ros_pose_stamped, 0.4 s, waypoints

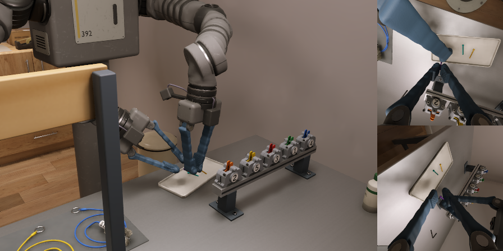R 573 -99 65, 50 61 -62, 16 63 76, 12. L 620 -91 71, 1 -10 -99, -3 99 -10, 1. Camera 1105 -600 477, -65 65 -39, 70 71 3
right_pose: {position: {x: 0.5726, y: -0.0986, z: 0.0648}, orientation: {x: 0.179, y: 0.881, z: 0.388, w: 0.203}}
right_gripper: {position: 0.0120}
left_pose: {position: {x: 0.6196, y: -0.0907, z: 0.0706}, orientation: {x: -0.017, y: 0.999, z: -0.050, w: 0.002}}
left_gripper: {position: 0.0013}

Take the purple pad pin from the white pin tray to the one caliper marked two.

right_pose: {position: {x: 0.5944, y: -0.0895, z: 0.0746}, orientation: {x: 0.073, y: 0.859, z: 0.376, w: 0.339}}
left_pose: {position: {x: 0.6422, y: -0.0846, z: 0.0980}, orientation: {x: 0.015, y: 0.998, z: -0.030, w: 0.049}}
left_gripper: {position: 0.0000}
